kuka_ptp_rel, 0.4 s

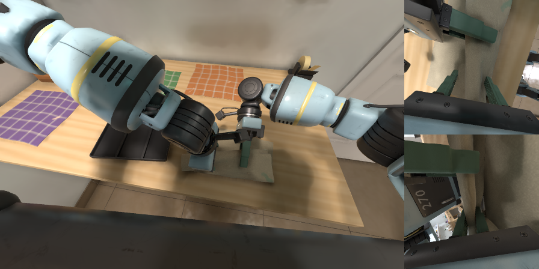R joints 110 23 -94 81 135 -107 -22, 387 -95 47, -86 7 -50, 50 -4 -87, 17. L joints 144 15 -117 125 77 -52 17, 402 -9 43, 23 -24 -94, -96 9 -26, 61. Torso joints 340. Base. Head 5 55. Camera 208 6 430, 57 5 -82, 9 -100 0

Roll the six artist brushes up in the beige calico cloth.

R: PTP_REL {A1 0.06, A2 0.00, A3 0.03, A4 0.01, A5 0.04, A6 -0.03, A7 0.04}
R: GRIP(13.2)
L: PTP_REL {A1 -0.91, A2 -2.85, A3 -2.60, A4 7.51, A5 -24.60, A6 -8.65, A7 18.20}
L: GRIP(57.9)
